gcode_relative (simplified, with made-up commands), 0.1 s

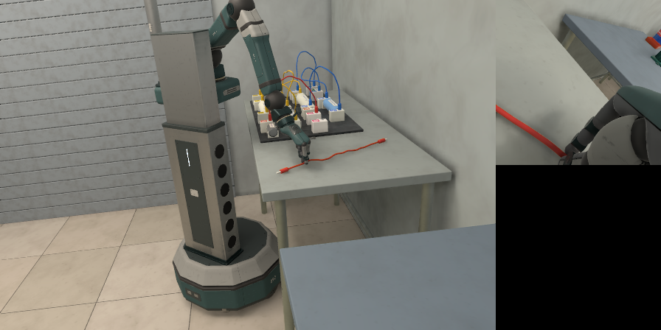R -104 -539 826, 11 -5 -99, -48 -88 -1, 0, tips 16 38 126, 16 55 126, 6 44 67. Base. Camera -1233 -1172 1371, 72 57 -39, 58 -81 -10

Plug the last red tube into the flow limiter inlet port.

G91 G1 X-0.3 Y0.3 Z-0.7 A0.1 B0.1 C-0.1 S0.0
M100 (thumb) -0.5 -6.6 1.0
M100 (index) -1.2 7.4 1.4
M100 (middle) 0.0 -0.6 2.5
